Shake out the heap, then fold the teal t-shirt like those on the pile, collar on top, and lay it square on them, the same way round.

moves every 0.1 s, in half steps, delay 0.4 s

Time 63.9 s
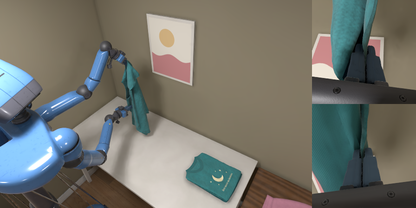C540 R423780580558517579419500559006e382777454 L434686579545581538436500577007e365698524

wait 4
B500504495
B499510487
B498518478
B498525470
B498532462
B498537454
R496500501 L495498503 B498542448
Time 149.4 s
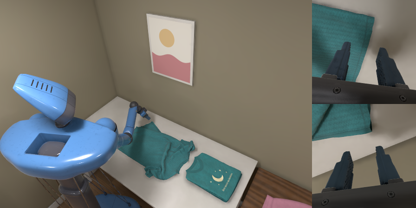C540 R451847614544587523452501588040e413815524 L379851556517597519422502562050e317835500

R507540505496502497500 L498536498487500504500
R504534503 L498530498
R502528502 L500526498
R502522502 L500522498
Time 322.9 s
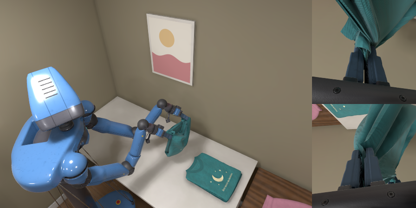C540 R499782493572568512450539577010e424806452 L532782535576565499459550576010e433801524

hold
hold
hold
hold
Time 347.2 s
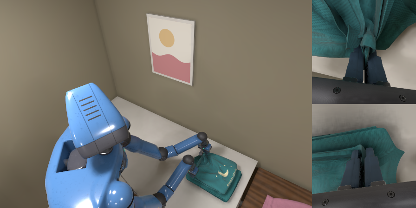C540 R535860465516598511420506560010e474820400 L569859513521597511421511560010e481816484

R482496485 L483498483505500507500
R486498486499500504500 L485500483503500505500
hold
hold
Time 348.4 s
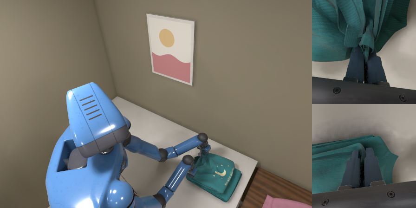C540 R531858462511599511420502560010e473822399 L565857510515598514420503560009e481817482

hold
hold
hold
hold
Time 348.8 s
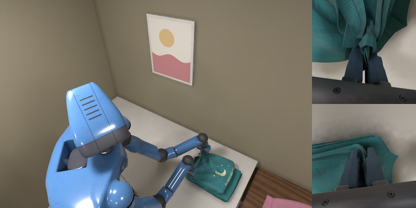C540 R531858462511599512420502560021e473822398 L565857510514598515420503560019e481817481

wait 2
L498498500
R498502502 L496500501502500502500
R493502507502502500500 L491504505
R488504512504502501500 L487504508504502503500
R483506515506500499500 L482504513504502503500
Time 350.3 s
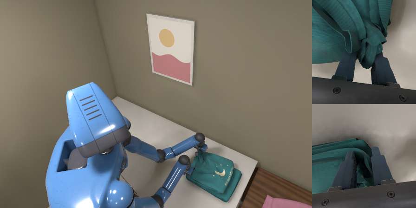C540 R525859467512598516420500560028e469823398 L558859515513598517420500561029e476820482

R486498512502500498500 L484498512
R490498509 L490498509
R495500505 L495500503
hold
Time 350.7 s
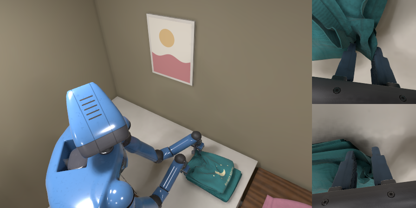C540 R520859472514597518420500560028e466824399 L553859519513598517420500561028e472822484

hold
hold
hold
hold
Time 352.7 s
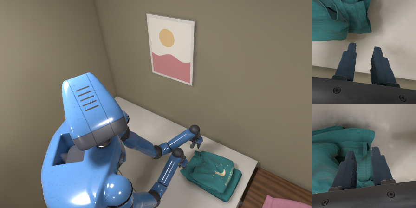C540 R518844474515597520420500560028e465812400 L550843520512598517420500561028e471811484

R500460500e500460498 L500460498e500460498
R500462498e498460498 L500462498e500460498
R500470500e499462496 L500470500e498460498
R500484500e499476496 L500484500e498474500
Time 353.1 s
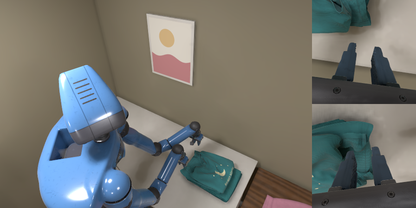C540 R518835474515597520420500560028e465803400 L550835520512598517420500561028e471802484

hold
hold
hold
hold
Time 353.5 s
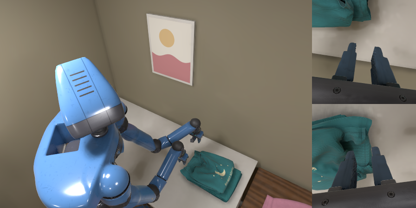C540 R518828474515597519420500560028e465794399 L550828520512598517420500561028e471793484

R500498498500500500540
R504496488500500500540
R509492473502498500540 L498498500
R516486454502498498540
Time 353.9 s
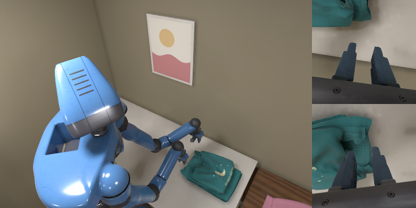C540 R518828474515597519420500560028e465793399 L550828520512598517420500561028e471792484

R523484437502498498540
R526482427502498498540
R527480421500498498538
R529478420500498498500
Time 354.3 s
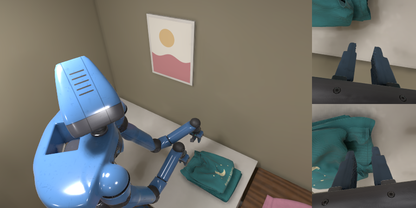C540 R519827471515597520420500560028e465794398 L550828520512598517420500561028e471792484

R529478420502498500500
R529480420502498500500
R529478422500496498500
R527480425
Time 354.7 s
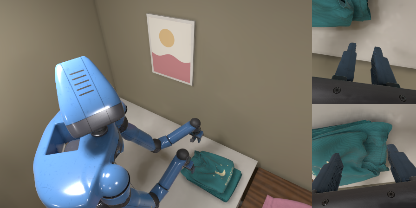C540 R525822453516596522419500559083e465798389 L550828520512598517420500561028e471792484

R525482433500498498500
R518486450
R511492467500500500500
R507496485
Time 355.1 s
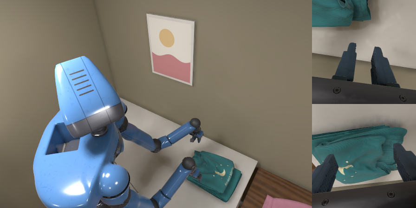C540 R531818436516596524418500557094e465800381 L550828520512598517420500561028e471792484

R503498494500500500500
hold
hold
B499501500
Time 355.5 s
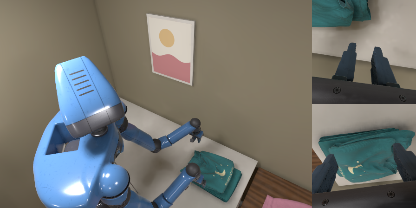C540 R535815426516596524417500556094e466801377 L550827520512598517420500561028e471792484

B496504500
B489511500
R495498503 B481519500
B474525500
B469529500
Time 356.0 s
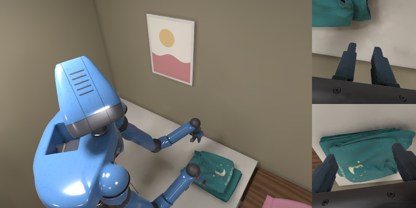C540 R535815426516596525417500556094e467801377 L550828520512598517420500561028e471792484

B467531500
B468531500
B472527500
B478522499
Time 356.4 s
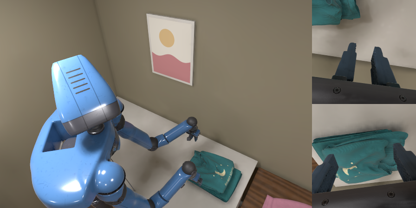C540 R528816432516596525417499556094e458801383 L543828526512598517420499561028e463792490

B484516499
B492508500
hold
hold
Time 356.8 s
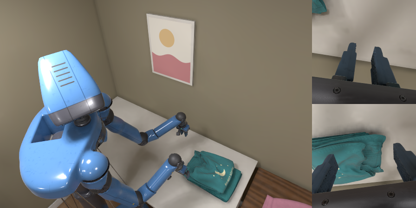C540 R511815444517596524417500556094e443801395 L526827539513598517420500561028e447792502

hold
hold
hold
hold
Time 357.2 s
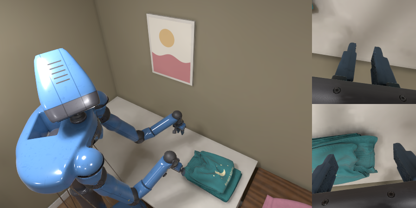C540 R506815448517596524417500556094e438801399 L521827542513598517421500561028e442792506

L496498499500506500540 B500500500
L499498494500512500540
L500500488500522500540
L498500486500530500540
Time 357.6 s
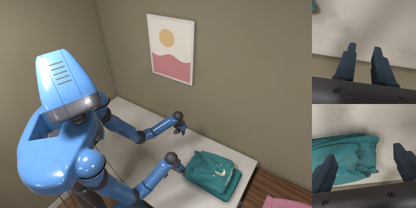C540 R507815447516596525417500556094e438801398 L522828541512598517421499561028e442792505

L494498487500534498540
L492496487500536498540
L492496485500536498540
L495498483500538500528
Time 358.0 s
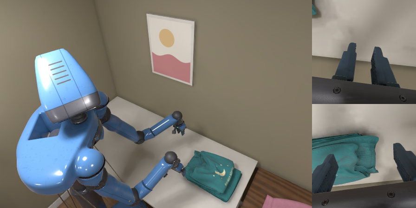C540 R507815447516596524417500556094e438801398 L522827540514598515427500568028e441793505

L495498483500538500500
L495498483500538500500
L495498483500538500500
L493498483498538498500
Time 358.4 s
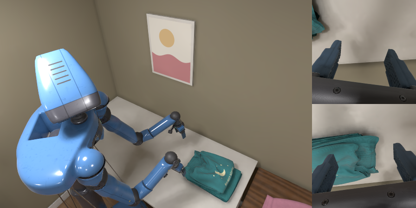C540 R507815447516596524417500556094e438801398 L520827537519598511447500585081e438795504

L492498485498536498500
L492496485500536500500
L493498483500538500500
L493498483500538498500
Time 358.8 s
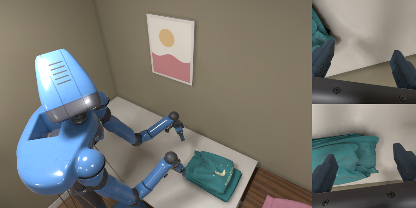C540 R507815447516596524417500556094e438801398 L520827534521598506471500596094e436796503

L493498483500536498500
L492498485500536500500
L492498485500538500500
L492496485500538500500
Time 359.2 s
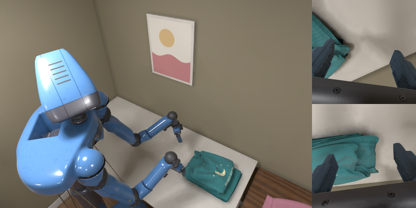C540 R507815447516596524417500556094e438801398 L518826530523597499503501600094e435797503

L493498483500538500500
L493498483500536498500
L493498483498534498500
L492498487498532500500
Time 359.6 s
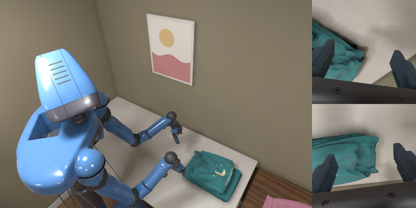C540 R507815447516596524417500556094e438801398 L516826526522597493531500595094e434797503

L495498491500524500500
L497498493500516500500
hold
hold
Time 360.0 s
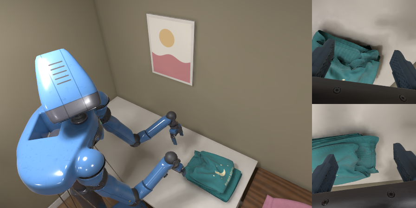C540 R507815447516596524417500556094e438801398 L515826523521597487554500584094e433798503

hold
R500504500 L498504500
R500516500e500516500 L500516500e500518500
R500532500e500534500 L500532500e500534500
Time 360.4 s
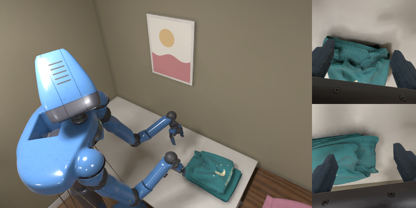C540 R507815447516596524417500556094e438801398 L514825521518597483567500574094e434797503

R500546500e498544500 L500546500e498544500
R500550500e496544497 L500550500e496544497
R500548500e496544497 L500548500e498542500
R500542500e500540500 L500540500e500542500
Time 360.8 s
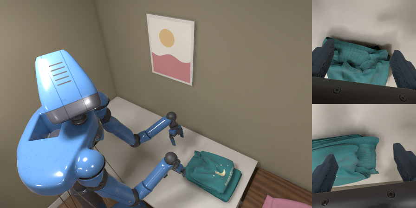C540 R507817447517596524417500556094e438802398 L514827521518597484567500574094e434799503

R498538500e500540500 L500536500e500540500
R498530500e504538503 L500530500e502540500
R500514500e506528503 L500516500e504528501
hold
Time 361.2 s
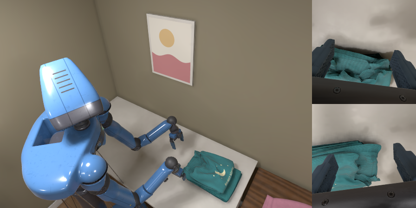C540 R507829447516596524417500556094e437811398 L514839521518597483567500574094e433808503

hold
hold
hold
R501502504498500498460 L502500500498496500460
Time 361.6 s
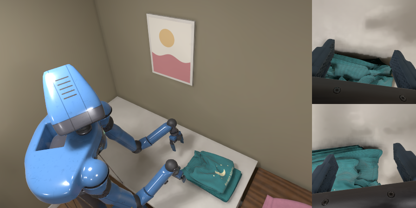C540 R507834447517596525417500556094e438819398 L514844521518597484567500575094e434816503

R507502509497500495460 L508500501496490497460
R512502516495502493460 L516500503492482497460
R517502519491502492500 L520500503488474496500
R518502523489502490470 L524498504489470494500
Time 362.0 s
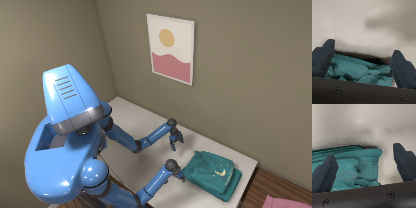C540 R507834447517596524417500556094e438819398 L514844521518597483566500575094e434816503

R520502524490502488500 L524498502487468494460
R518506523490502488500 L526498502487468494500
R520506524490502488500 L526498502487466494500
R521506522492502489500 L526498500487466494500
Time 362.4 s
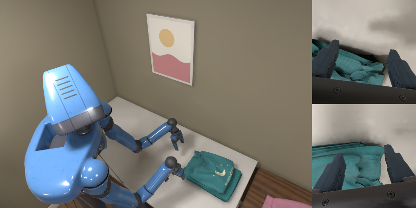C540 R510834451522596519418507557059e439819401 L517844521524595481554504584073e434816504

R519506521492502489500 L526498500487468494500
R519506521490502488500 L528498501487468494500
R519508519490502488500 L528498501487468494500
R517510519490502488500 L527498498487468494500
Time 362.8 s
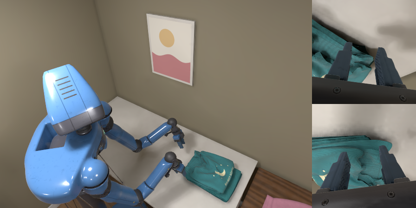C540 R514836456531595511420519557050e440817405 L523844522533592478531511594041e434815505

R517508519490500488500 L527498498487466494500
R517508517490502488500 L527498498487466494500
R517510517490502488500 L527498498487468494500
R515510517490502488500 L527498496485468493500
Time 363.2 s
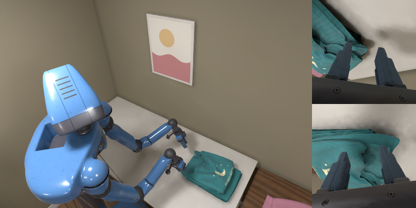C540 R519838461539592503423530556050e441815409 L530843522542588479508520598041e434815505

R515508517490502488500 L529500497483468495500
R516510515490502488500 L527502494478474496500
R516510513490500488500 L528502492474480498500
R516512515490500488500 L526506490472480499500
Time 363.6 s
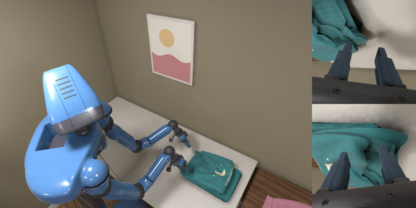C540 R523840465547588496427541554050e441814413 L536843522551584482485530594041e434816504

R516514513492502489500 L528508488469480501500
R514516511490502488500 L528512488469482501500
R514516511490500488500 L528514488470482499500
R516516511490500488500 L528516488470480499500
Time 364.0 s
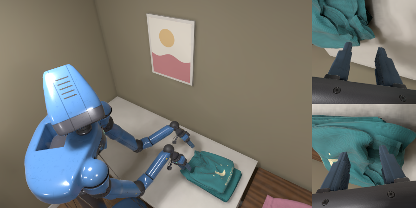C540 R526842468554583488431552551050e442812417 L542844520557579477468546583041e436815504

R517516509490500488500 L529518486470480499500
R513516508492500489500 L529516486472482499500
R511516508491500490500 L526514488474484500500
R509512506493500493500 L520512491482488499500
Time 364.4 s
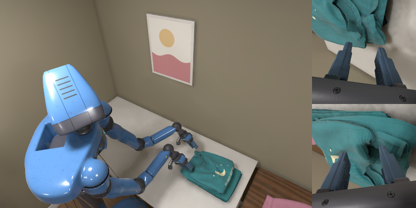C540 R530846471561577481437561547050e442810420 L548847518560573468457564564041e439813506

R506508503497500495500 L511508494488492500500
L505502497
hold
hold
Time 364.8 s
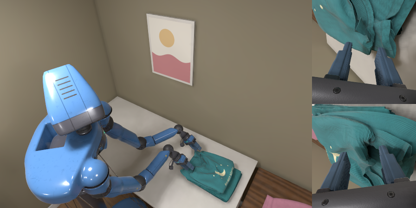C540 R533850472567571476442569543050e443808424 L554850515565566462450575543041e442811507

hold
hold
R504502501 L500504500
R508506501 L500508498
R512510502 L500512498
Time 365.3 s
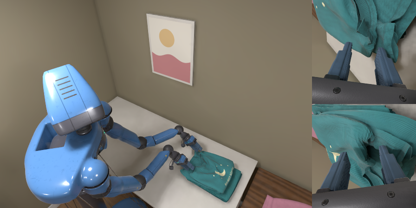C540 R533850473568569476443570542050e443807425 L555851514566564461449576539041e443810507

R514512502500502500500 L498514498
R516512499 L500512498498498498500
R517512497 L503510496
R515510494 L503506494500500500500
R515504492 L507502493
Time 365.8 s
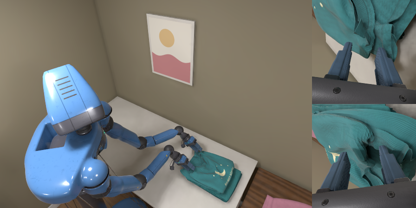C540 R535852473568569476443570542050e445806425 L555853514566564461449576539041e443810507

R516502488 L510502491
R516504486 L511502492
R519504485 L514502490
R519502485 L516502486
